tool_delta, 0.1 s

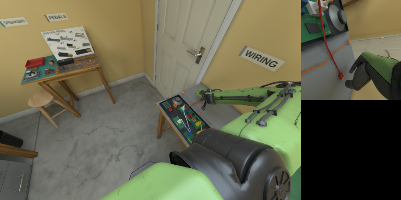R 417 609 513, 61 73 29, -51 9 85, 14, tips 15 27 124, 15 67 125, 6 43 74, -10 40 66. Base. Head -29 52. Camera 656, 0 78 62, 100 0 0

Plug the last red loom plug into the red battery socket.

R502497506500501509499t500500500i499499500m500500500 B500500500
